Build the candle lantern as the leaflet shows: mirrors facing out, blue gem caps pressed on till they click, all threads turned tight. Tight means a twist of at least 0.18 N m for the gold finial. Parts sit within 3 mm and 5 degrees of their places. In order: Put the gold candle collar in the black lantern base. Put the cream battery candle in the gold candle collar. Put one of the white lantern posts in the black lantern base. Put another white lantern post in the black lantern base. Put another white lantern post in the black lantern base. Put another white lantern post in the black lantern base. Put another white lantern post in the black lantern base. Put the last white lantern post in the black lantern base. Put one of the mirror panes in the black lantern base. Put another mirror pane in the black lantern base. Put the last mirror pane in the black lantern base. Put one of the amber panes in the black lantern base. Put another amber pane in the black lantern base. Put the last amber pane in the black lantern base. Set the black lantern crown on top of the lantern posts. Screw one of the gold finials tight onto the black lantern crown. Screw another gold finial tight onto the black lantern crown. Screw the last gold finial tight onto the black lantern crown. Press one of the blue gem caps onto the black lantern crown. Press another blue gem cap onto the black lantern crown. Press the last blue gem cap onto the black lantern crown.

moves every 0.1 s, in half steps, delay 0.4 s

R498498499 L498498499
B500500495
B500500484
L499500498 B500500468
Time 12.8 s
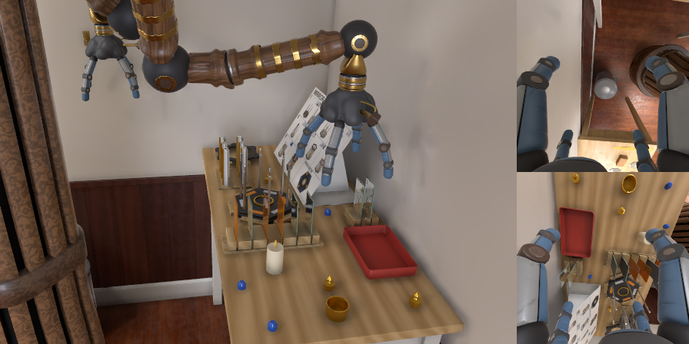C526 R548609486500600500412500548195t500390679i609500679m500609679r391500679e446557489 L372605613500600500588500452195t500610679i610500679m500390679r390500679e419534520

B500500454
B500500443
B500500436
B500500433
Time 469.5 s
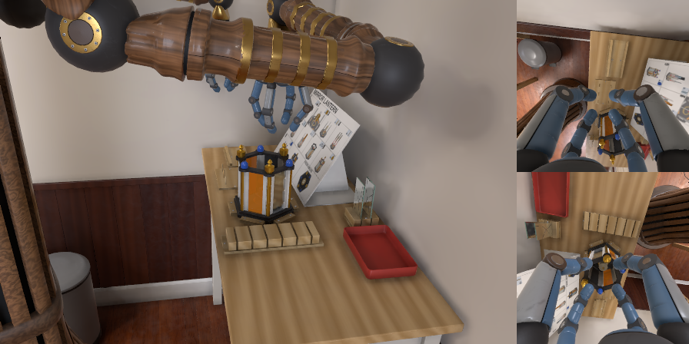C526 R511597518500600499410500543060t500460679i540500679m500540679r461500679e547541421 L466600615500600500548500588039t500529679i529500679m500471679r471500678e362518616

done
